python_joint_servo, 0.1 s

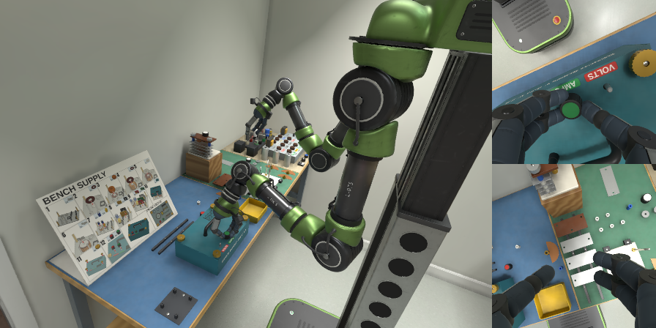R joints 17 12 127 48 -110 110, 534 -267 1123, 37 -4 -93, -26 -96 -6, 42, tips 0 -30 145, 12 29 147, -12 29 146. L joints -19 -9 115 -36 -96 -109, 410 168 902, -4 -5 -100, 51 86 -6, 12, tips 0 14 144, 12 -15 146, -12 -15 146. Torso joints 708. Base. Camera 85 817 1556, 35 -82 -46, -90 -43 9
right.servo_j([0.290, 0.209, 2.224, 0.830, -1.916, 1.917])
right.gripper.move(0.042)
right.move_thumb(0.000, -0.030, 0.145)
right.move_index(0.012, 0.029, 0.147)
right.move_middle(-0.012, 0.029, 0.146)
left.servo_j([-0.328, -0.160, 2.004, -0.628, -1.673, -1.902])
left.gripper.move(0.012)
left.move_thumb(0.000, 0.014, 0.144)
left.move_index(0.012, -0.015, 0.146)
left.move_middle(-0.012, -0.015, 0.146)
torso.move(0.708)
base.move(0.000, 0.000, 0.000)

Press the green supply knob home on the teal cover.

right.servo_j([0.290, 0.210, 2.223, 0.830, -1.916, 1.918])
left.servo_j([-0.327, -0.163, 1.983, -0.626, -1.655, -1.890])
left.gripper.move(0.000)
left.move_thumb(0.000, -0.010, 0.132)
left.move_index(0.012, 0.008, 0.135)
left.move_middle(-0.012, 0.008, 0.135)
